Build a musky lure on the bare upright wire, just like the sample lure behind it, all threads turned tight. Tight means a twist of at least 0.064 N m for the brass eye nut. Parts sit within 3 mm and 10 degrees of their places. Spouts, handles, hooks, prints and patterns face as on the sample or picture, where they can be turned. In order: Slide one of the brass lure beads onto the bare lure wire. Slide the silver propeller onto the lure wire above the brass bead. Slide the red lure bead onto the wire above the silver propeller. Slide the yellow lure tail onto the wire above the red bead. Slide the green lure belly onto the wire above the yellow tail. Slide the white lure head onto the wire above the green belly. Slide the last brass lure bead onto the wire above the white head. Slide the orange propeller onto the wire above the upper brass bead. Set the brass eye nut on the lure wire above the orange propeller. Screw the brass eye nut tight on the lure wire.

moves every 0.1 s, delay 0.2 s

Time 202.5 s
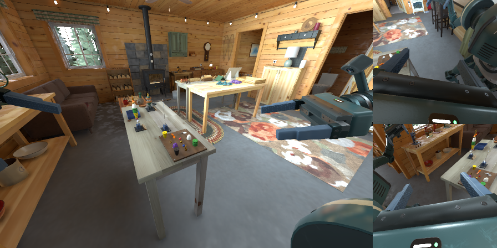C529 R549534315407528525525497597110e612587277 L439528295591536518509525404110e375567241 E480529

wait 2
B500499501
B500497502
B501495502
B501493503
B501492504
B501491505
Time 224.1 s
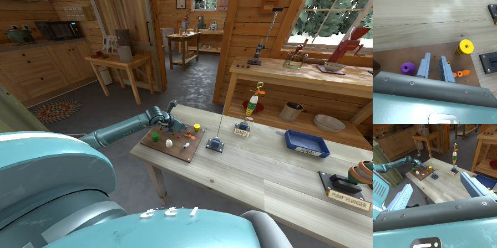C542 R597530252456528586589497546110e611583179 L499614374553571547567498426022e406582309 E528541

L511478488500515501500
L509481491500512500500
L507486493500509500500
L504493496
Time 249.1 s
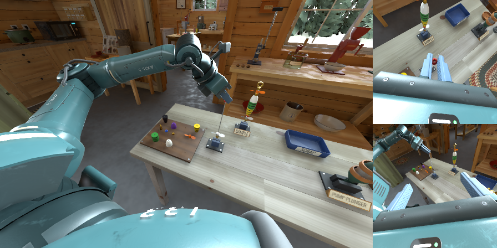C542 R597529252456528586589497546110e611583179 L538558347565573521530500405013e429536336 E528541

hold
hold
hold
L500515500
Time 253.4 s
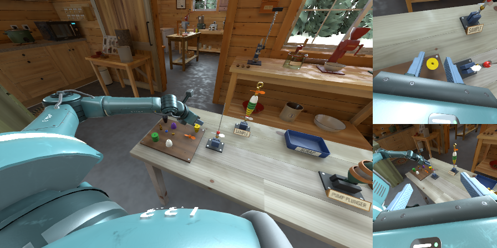C542 R597530252456528586589497546110e611583179 L516602370556571543561500421046e413553328 E528541

L499511500
L500506500
L500502500
hold
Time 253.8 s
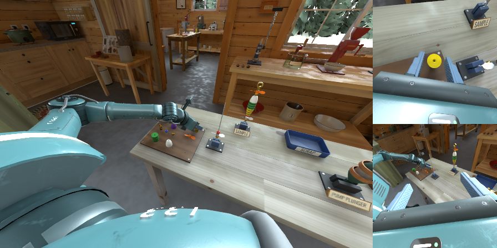C542 R597530252456528586589497546110e611583179 L516609370556571543561500421046e414556327 E528541

hold
L500500500500500500460
L500500500500500500460
L500500500500500500460
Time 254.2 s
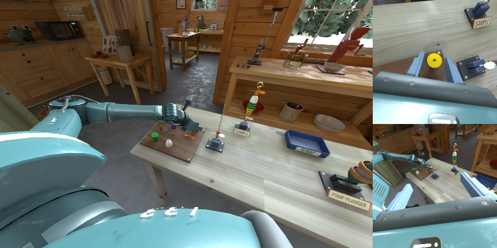C542 R597530252456528586589497546110e611583179 L516610370556571543561500421045e414557327 E528541

hold
hold
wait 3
L500487500
L501472498
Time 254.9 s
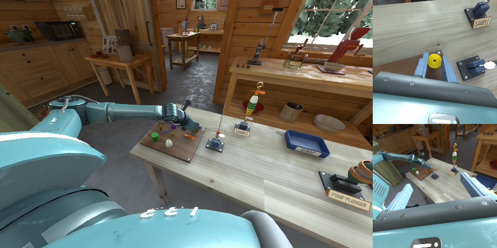C542 R597530252456528586589497546110e611583179 L516610370556571543561500421029e414557327 E528541

L503459493500502500500e495482501
L505454487500505500500e495479501
L507453481500508500500
L509454477500509500500
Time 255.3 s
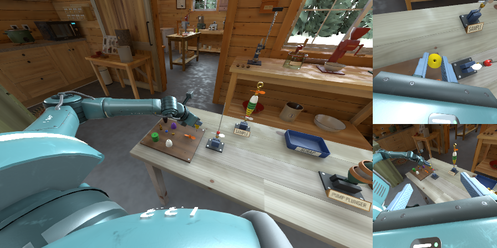C542 R597530252456528586589497546110e611583179 L517600369557571542560500420029e413553328 E528541

L510454475500509500500
L510455475500509500500
L509455475500509500500
L509455475500509500500
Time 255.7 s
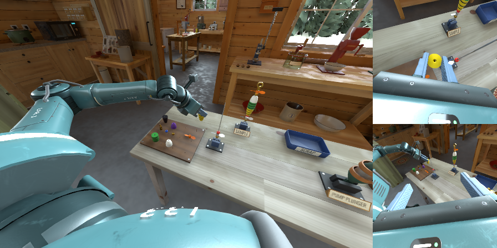C542 R597530252456528586589497546110e611583179 L520579359561571535550500413029e412545328 E528541

L509455475499509500500e508482504
L509457476499509500500e508480504
L507464480500508500500e509486504
L505473485500506500500e507490503
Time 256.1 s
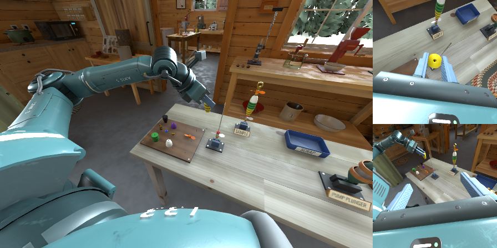C542 R597529252456528586589497546110e611583179 L524560349565571527538500408029e414538330 E528541

L503486492
hold
hold
hold
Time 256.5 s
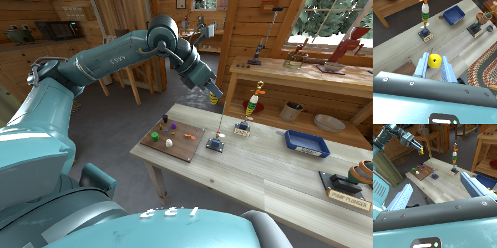C542 R597529252456528586589497546110e611583179 L526548342567571521530500405029e417533331 E528541

hold
L506500503
L513500506
L519500509
L522500510
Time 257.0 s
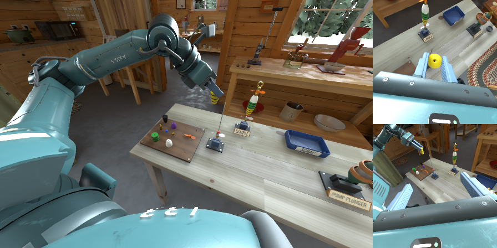C542 R597529252456528586589497546110e612583179 L527548342567571521530500405029e418533331 E528541

L520501510
L516502508
L510504504
L505505502
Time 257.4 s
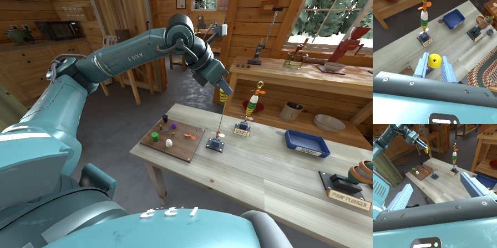C542 R597529252456528586589497546110e611582179 L535548346567571521530500405029e427533335 E528541

L501506501
L500506500
L500507500
L500507500
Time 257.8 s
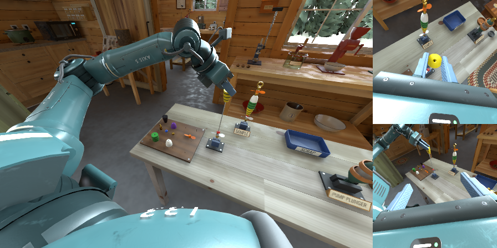C542 R597529252456528586589497546110e612582179 L538550348567571521530500405029e429534336 E528541

hold
hold
hold
L500513500
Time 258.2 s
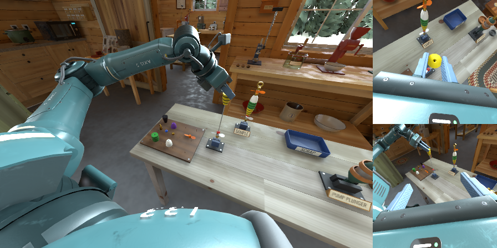C542 R597529252456528586589497546110e612582179 L538553347567571521530500405029e429535335 E528541

L500527500
L500538500
L500541500
L500543499
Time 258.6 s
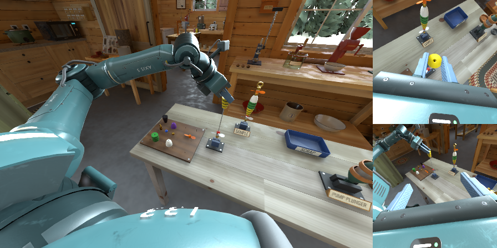C542 R597529252456528586589497546110e611583179 L538558348567571521530500405029e428537335 E528541

L500542500e495515498
L500538500e496513498
L500533500e497513498
L500524500e499509499
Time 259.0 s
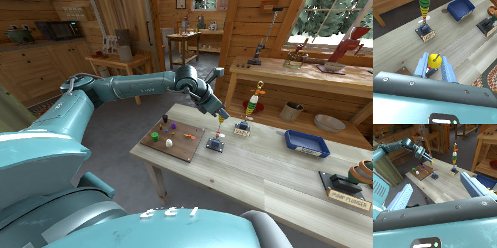C542 R597529252456528586589497546110e611583179 L538576347567571521530500405029e426545335 E528541

L500515500
hold
L500501500
hold
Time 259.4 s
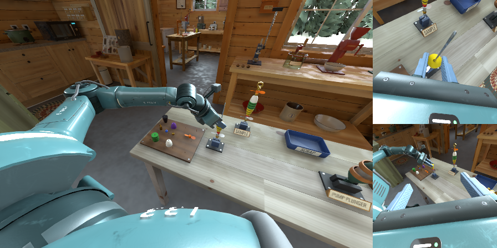C542 R597529252456528586589497546110e611583179 L538587347567571521530500405029e426549334 E528541

hold
L500500500500500500518
hold
hold
hold
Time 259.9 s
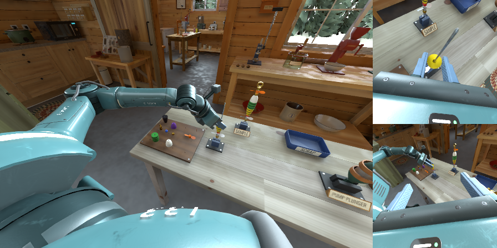C542 R597529252456528586589497546110e611583179 L538587347567571521530500405036e426549334 E528541

hold
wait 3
L488497496
L474495492
L462495492500497500500
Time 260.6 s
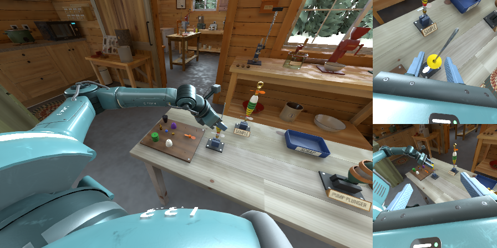C542 R597529252456528586589497546110e611583179 L538587347567571521530500405047e425549334 E528541

L455499495500494500500
L452505502500489500500
L452510507499485501500
L452513510499483501500
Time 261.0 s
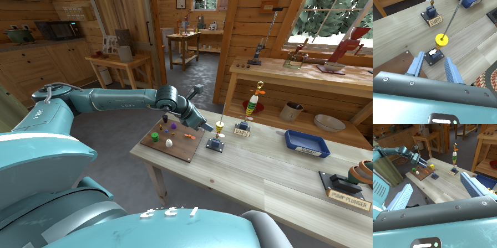C542 R597529252456528586589497546110e611583179 L521586345566571525536500407047e411548328 E528541

L452514511499482501500
L451514510499482501500
L451513510500483501500
L451513510500483501500
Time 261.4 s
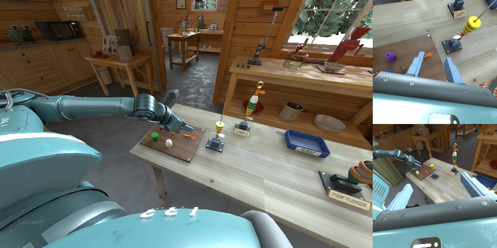C542 R597529252456528586589497546110e611583179 L500592349557572540559499419047e396546315 E528541

L452514510499483500500
L451514510499482500500
L453513509500483501500
L461511507500486501500
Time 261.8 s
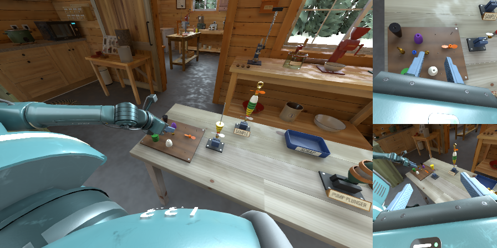C542 R597529252456528586589497546110e611583179 L479597354545572553577498437047e386542302 E528541

L471508506500490501500
L484504503499494500500
L494502501
hold
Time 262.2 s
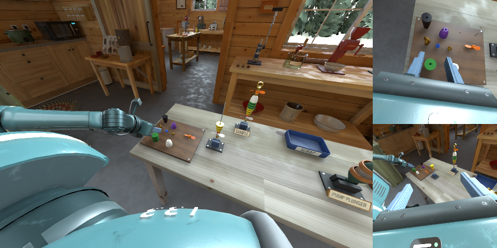C542 R597529252456528586589497546110e611583179 L464601357533573560588499452047e381537294 E528541

hold
L501511500
L501522500
L501526499
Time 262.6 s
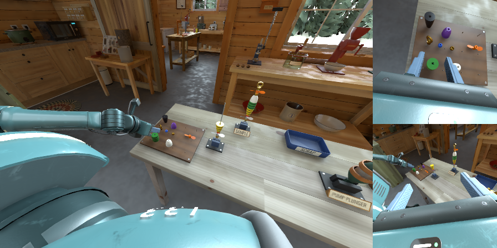C542 R597529252456528586589497546110e611583179 L463602357533573560588499453047e381537293 E528541

L501523499
L500518500
L500513500
L500507500
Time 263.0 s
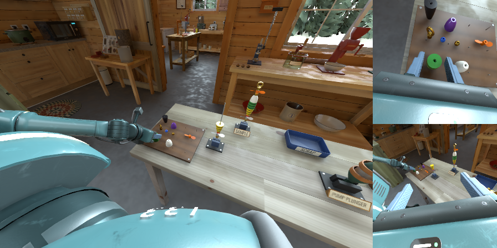C542 R597529252456528586589497546110e611583179 L464612357533573560588499453047e383539297 E528541

hold
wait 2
L500500500500500501460
L500500500500500501460
L500499500500500500460
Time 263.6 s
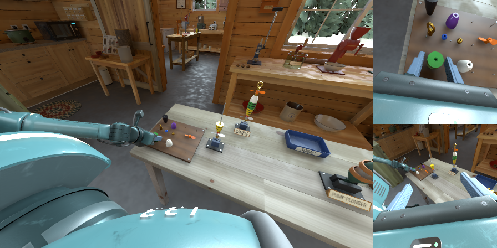C542 R597529252456528586589497546110e611583179 L464615357533573560588499453047e383541298 E528541

L500499500500500499466
L500500500
hold
hold
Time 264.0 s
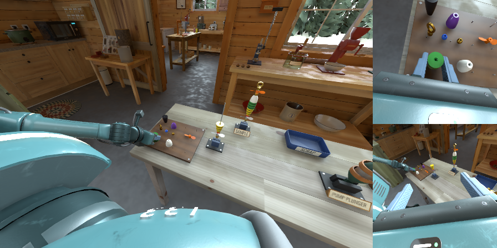C542 R597529252456528586589497546110e611583179 L464615357533573560588499453031e383540298 E528541

hold
L501487500
L503473500500501500500
L512463498500504500500
L523460495500508500500
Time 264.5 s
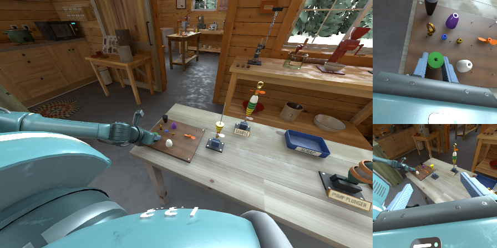C542 R597529252456528586589497546110e611583179 L464613357533573560588499453031e383540297 E528541

L532461494500511500500
L538465492500514500500
L542467491500515500500
L542467491500514500500
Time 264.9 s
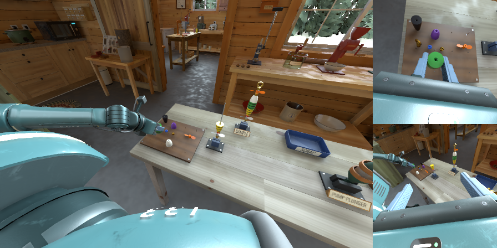C542 R597529252456528586589497546110e611583179 L472597355539573556583499444031e383539297 E528541

L541468492500514499500
L540468492500515499500e520502529
L541467491500515500500e524497531
L541467491501514500500
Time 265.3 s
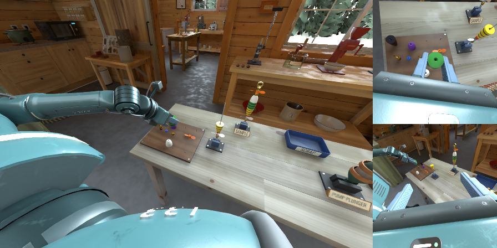C542 R597529252456528586589497546110e611583179 L490583351550573546569499428031e389543307 E528541

L540468491500514500500
L540468491500514499500
L540468491500514499500
L538469491500514500500
